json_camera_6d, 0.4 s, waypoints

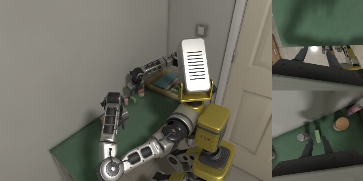R -19 21 1402, -15 64 76, 78 -39 49, 32. L -93 202 969, 1 79 61, 83 -35 43, 61. Base. Camera 886, -6 -83 -56
{"right": {"position": [-0.019, 0.021, 1.402], "rotation": [-0.606, -0.665, 0.437, 0.780, -0.392, 0.487], "gripper": 0.032}, "left": {"position": [-0.093, 0.202, 0.969], "rotation": [-0.556, -0.505, 0.660, 0.831, -0.350, 0.432], "gripper": 0.061}, "base": [0.000, 0.000, 0.000]}

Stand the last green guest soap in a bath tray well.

{"right": {"position": [-0.024, 0.061, 1.441], "rotation": [-0.603, -0.665, 0.441, 0.782, -0.382, 0.493], "gripper": 0.032}, "left": {"position": [-0.093, 0.202, 0.969], "rotation": [-0.556, -0.505, 0.660, 0.831, -0.350, 0.432], "gripper": 0.061}, "base": [0.000, 0.000, 0.000]}
